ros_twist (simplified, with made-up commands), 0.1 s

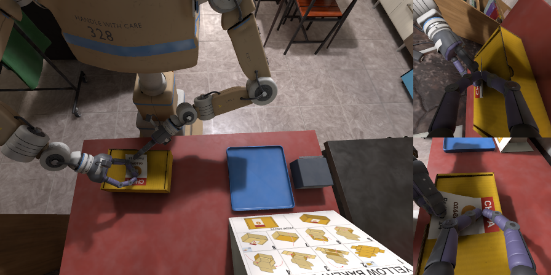R 449 -5 97, 10 72 -68, 99 -12 2, 0, tips 0 -8 146, 0 8 146. L 378 2 115, 58 -74 -34, -51 0 -86, 0, tips 0 5 145, 0 -7 146. Base. Camera 574 223 800, -37 4 -93, -1 100 5

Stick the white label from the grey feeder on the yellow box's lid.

right_twist: {linear: {x: -0.001, y: -0.004, z: -0.005}, angular: {x: 0.00, y: 0.00, z: 0.00}}
right_gripper: {position: 0.012}
right_thumb: {thumb_x: 0.000, thumb_y: -0.010, thumb_z: 0.001}
right_index: {index_x: 0.000, index_y: 0.000, index_z: 0.000}
left_twist: {linear: {x: 0.004, y: -0.003, z: 0.000}, angular: {x: 0.00, y: 0.00, z: 0.00}}
left_gripper: {position: 0.002}
left_thumb: {thumb_x: 0.000, thumb_y: 0.000, thumb_z: 0.000}
left_index: {index_x: 0.000, index_y: 0.000, index_z: 0.000}
cmd_vel: {linear: {x: 0.000, y: 0.000}, angular: {z: 0.00}}
